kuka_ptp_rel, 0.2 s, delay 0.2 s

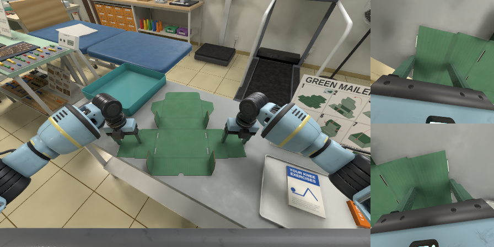R joints 75 33 -59 84 62 -92 42, 542 -212 16, 0 7 -100, -1 -100 -7, 83. L joints 73 37 -57 85 62 -91 40, 539 244 16, 1 -7 -100, 1 -100 7, 83. Torso joints 445. Base. Head 0 49. Camera 170 0 555, 66 0 -75, 0 -100 0

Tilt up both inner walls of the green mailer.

R: PTP_REL {A1 1.40, A2 -0.47, A3 -0.01, A4 0.86, A5 0.14, A6 -2.41, A7 1.00}
R: GRIP(80.3)
L: PTP_REL {A1 1.29, A2 -0.29, A3 0.08, A4 1.32, A5 -0.17, A6 -2.30, A7 1.80}
L: GRIP(80.3)
